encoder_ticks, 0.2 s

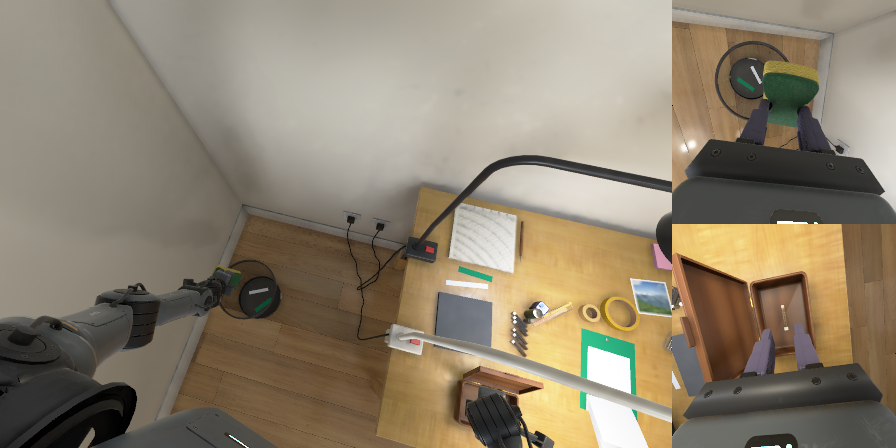R joints -29 36 -15 119 -17 -86 -56, 250 -344 849, 9 -36 -93, -97 -24 0, 29. L joints 4 27 -69 27 8 -11 -16, 219 475 548, 30 25 -92, 95 5 32, 41. Torso joints 639. Base. Camera 209 26 1667, 32 17 -93, 47 -88 0
1720,2462,1878,3403,1858,1074,1414,29,2093,2360,1265,2354,2145,1927,1871,41,639,0,0,2048

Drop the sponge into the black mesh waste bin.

1723,2465,1874,3396,1859,1080,1416,29,2093,2360,1265,2356,2144,1926,1870,40,639,0,0,2048
